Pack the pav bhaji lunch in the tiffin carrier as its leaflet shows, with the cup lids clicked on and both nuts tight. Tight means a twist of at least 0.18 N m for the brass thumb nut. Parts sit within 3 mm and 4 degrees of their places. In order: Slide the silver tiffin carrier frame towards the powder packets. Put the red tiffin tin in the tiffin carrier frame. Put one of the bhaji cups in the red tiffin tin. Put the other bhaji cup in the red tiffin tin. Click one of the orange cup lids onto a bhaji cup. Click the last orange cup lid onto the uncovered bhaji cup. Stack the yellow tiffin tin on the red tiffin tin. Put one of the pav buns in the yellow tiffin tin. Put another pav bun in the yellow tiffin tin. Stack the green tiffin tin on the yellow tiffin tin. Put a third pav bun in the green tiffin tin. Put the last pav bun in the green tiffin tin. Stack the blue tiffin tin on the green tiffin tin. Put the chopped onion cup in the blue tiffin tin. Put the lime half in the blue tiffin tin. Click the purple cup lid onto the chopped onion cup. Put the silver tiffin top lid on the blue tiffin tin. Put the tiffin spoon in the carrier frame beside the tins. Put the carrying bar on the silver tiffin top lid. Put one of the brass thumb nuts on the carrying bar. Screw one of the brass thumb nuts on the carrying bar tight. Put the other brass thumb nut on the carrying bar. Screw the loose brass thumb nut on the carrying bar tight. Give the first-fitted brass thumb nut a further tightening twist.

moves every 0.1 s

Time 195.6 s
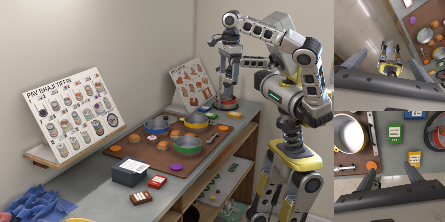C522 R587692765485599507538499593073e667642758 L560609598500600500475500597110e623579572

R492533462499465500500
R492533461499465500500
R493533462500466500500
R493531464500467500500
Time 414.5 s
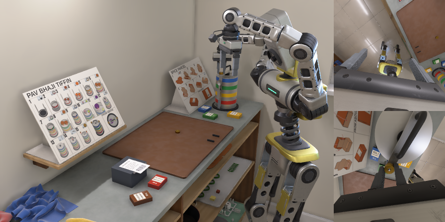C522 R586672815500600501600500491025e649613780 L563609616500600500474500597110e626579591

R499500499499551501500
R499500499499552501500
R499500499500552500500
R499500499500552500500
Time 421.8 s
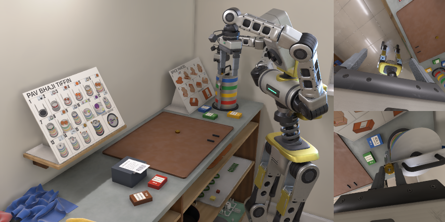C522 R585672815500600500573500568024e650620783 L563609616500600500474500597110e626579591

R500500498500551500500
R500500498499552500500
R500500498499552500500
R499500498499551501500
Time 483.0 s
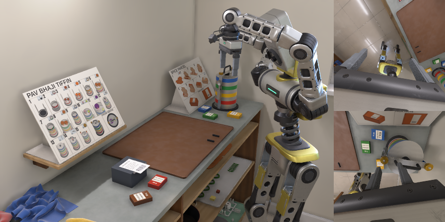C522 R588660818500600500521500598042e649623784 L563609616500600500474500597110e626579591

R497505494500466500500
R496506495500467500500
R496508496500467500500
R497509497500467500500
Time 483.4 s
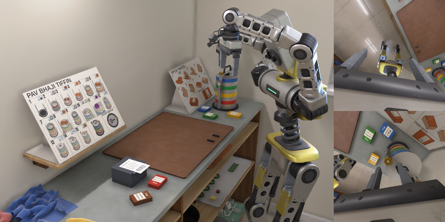C522 R586662816500600500470500595042e649626785 L563609616500600500474500597110e626579591

R498509498500469500500
R499508499500475500500
R500507499500482500500
R500504500500490500500
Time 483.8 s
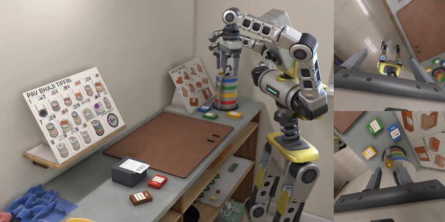C522 R586666815500600500436500576042e650628786 L563609616500600500474500597110e626579591

hold
hold
R500508500500501500494
R500515500
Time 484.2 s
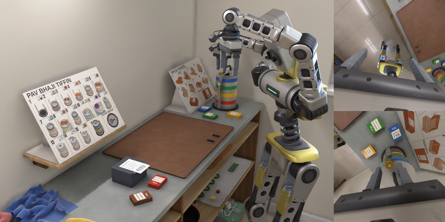C522 R586667815500600500433500575041e650629786 L563609616500600500474500597110e626579591

R500514500
R499510500
R500505500
hold
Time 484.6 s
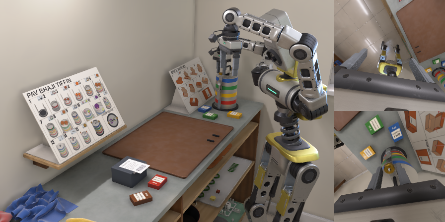C522 R586672815500600500434500575036e651630786 L563609616500600500474500597110e626579591

hold
R500500500500500500464
hold
hold
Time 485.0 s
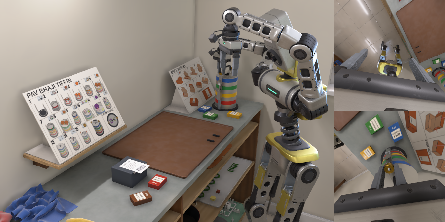C522 R586672815500600500434500575025e651630786 L563609616500600500474500597110e626579591

hold
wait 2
R500500500500523499500
R500500500500546499500
R500500500500553500500
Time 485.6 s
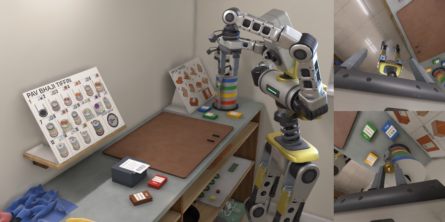C522 R586672815501600500463500593024e650629786 L563609616500600500474500597110e626579591

R500500500500554500500
R500500500500554500500
R500500500500554500500
R500500500500555500500
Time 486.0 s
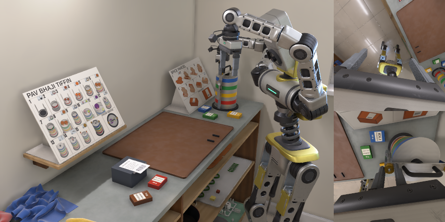C522 R586672815500600500552500586024e650625784 L563609616500600500474500597110e626579591

R500500500500555500500
R500500500500554500500
R500500500500554500500
R500500500500555500500
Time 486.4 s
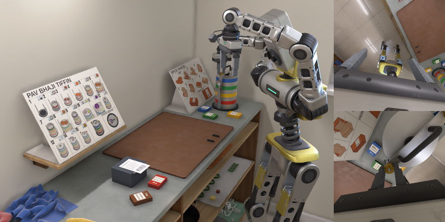C522 R586672815500600500595500530024e650620783 L563609616500600500474500597110e626579591

R500500500500555500500
R500500500500554500500
R500500500500554500500
R500500500500555500500
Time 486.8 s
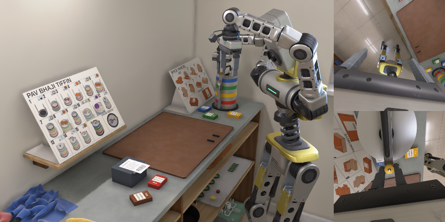C522 R586673815500600500582500442024e649615781 L563609616500600500474500597110e626579591

R500500500500551500500
R500500500500532500500
R500500500500512500500
hold
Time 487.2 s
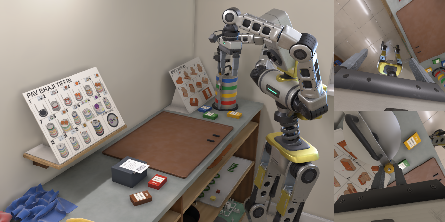C522 R585673815500600500554500416024e648611779 L563609616500600500474500597110e626579591

hold
R500500500500516500500
R500500500500529500500
R500500500500521500500
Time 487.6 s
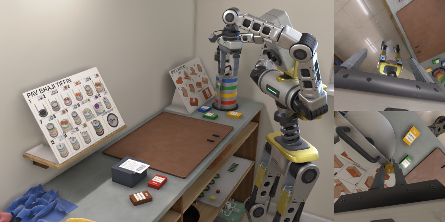C522 R585673815500600500532500405024e647609779 L563609616500600500474500597110e626579591

hold
hold
R500500500500502500510
hold
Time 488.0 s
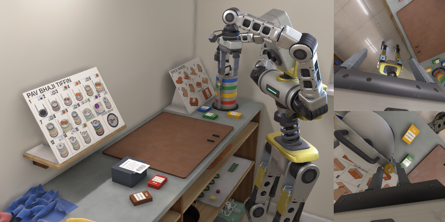C522 R585673815500600500529500404034e647609778 L563609616500600500474500597110e626579591

hold
hold
R500500500500497500500
R500500500500481500500
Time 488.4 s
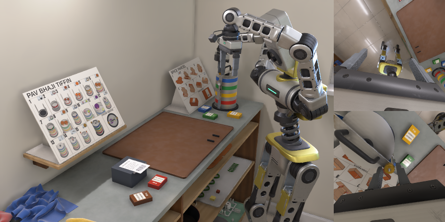C522 R586673815500600500534500406034e647609778 L563609616500600500474500597110e626579591

R500500500500465500500
R500500500500458500500
R500500500500456500500
R500500500500456500500
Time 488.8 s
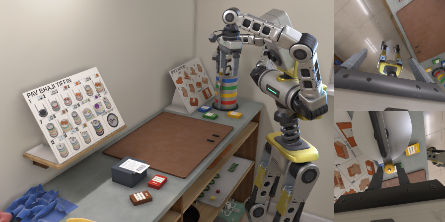C522 R586672815500600500584500446034e649614780 L563609616500600500474500597110e626579591

R500500500500457500500
R500500500500457500500
R500500500500456500500
R500500500500456500500
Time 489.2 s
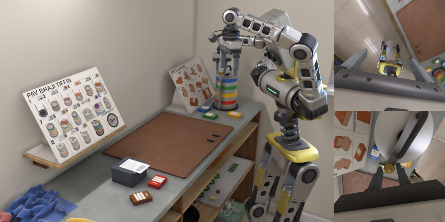C522 R585672815500600500600500501034e650619782 L563609616500600500474500597110e626579591

R500500500500460500500
R500500500500475500500
hold
hold
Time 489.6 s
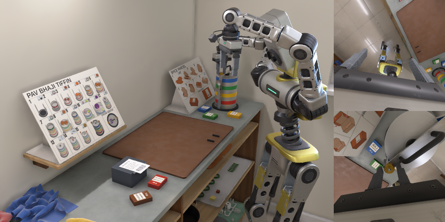C522 R586672815500600500592500539034e650621783 L563609616500600500474500597110e626579591

R500500500500500500466
hold
hold
hold
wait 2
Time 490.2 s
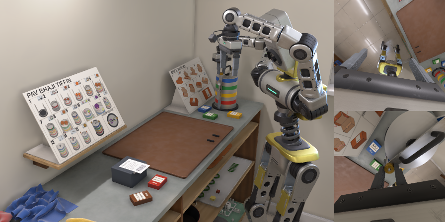C522 R586672815500600500592500539025e650621783 L563609616500600500474500597110e626579591

R500500500500504500500
R500500500500523500500
R500500500500542499500
R500500500500551499500
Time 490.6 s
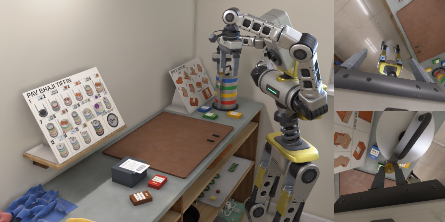C522 R586672815501600500600499498024e650619782 L563609616500600500474500597110e626579591

R500500500500552500500
R500500500500553501500
R500500500500554500500
R500500500500554500500
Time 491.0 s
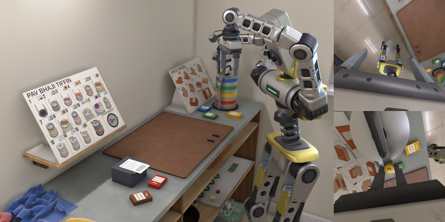C522 R585672815500600500568500426025e649613780 L563609616500600500474500597110e626579591

R500500500500549500500
R500500500500530500500
R500500500500511500500
R501500500500503500500
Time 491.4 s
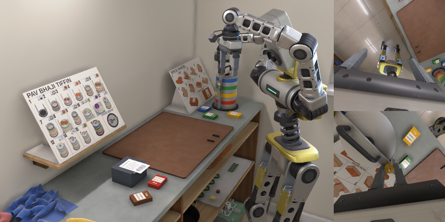C522 R585672815500600500537500407025e648610779 L563609616500600500474500597110e626579591

hold
R500500500500503500500
R500500500500515500500
R500500500500526500500
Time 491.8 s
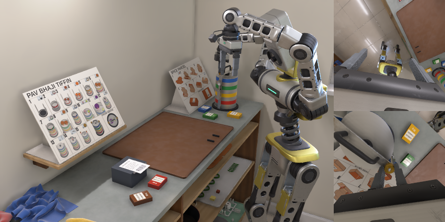C522 R586672815500600500522500402025e647609778 L563609616500600500474500597110e626579591

R500500500500520500500
hold
hold
R500500500500500500512
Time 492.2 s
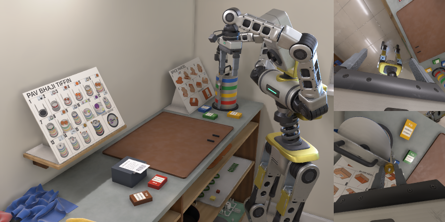C522 R586672815500600500510500400024e647607778 L563609616500600500474500597110e626579591

hold
hold
hold
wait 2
R501487497500499500500
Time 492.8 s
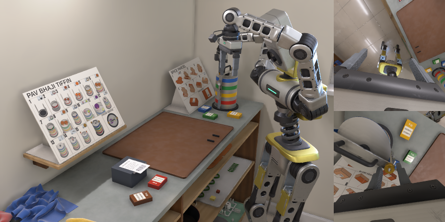C522 R586672815500600500510500401036e647607778 L563609616500600500474500597110e626579591

R503476492500497500500
R509480477500492500500e519501493
R515490463500488500500e532517496
R518496457499486500500e536529499
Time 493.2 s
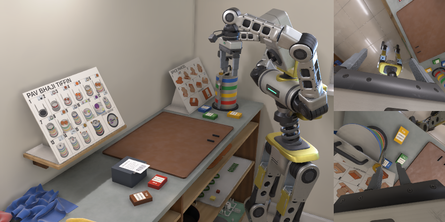C522 R589665805500600500521500402036e655609775 L563609616500600500474500597110e626579591

R518498456499485500500e531532500
R518499456500486499500e526536501
R517499458500487499500e520539503
R513499467499489500500e511531503
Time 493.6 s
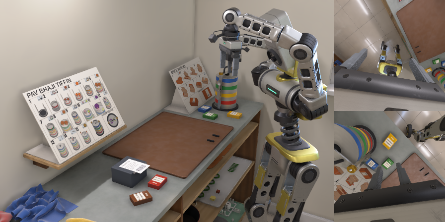C522 R597664786500600501541501409036e667624775 L563609616500600500474500597110e626579590

R509500478499492500500e504521503
R505501488
R501500496
hold
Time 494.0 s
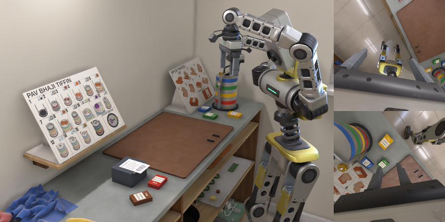C522 R599664780499600500548500412036e669630775 L563609616500600500474500597110e626579591

hold
hold
hold
hold
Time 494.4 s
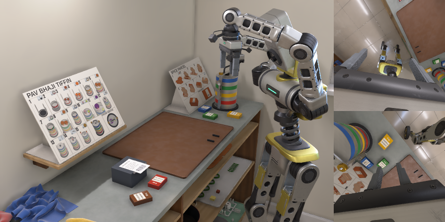C522 R599664780500600500548500412036e669630776 L563609616500600500474500597110e626579591

hold
hold
hold
hold
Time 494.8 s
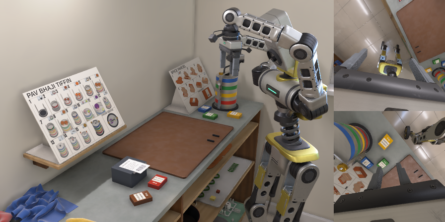C522 R599664780500600500548500412036e669630776 L563609616500600500474500597110e626579591

done
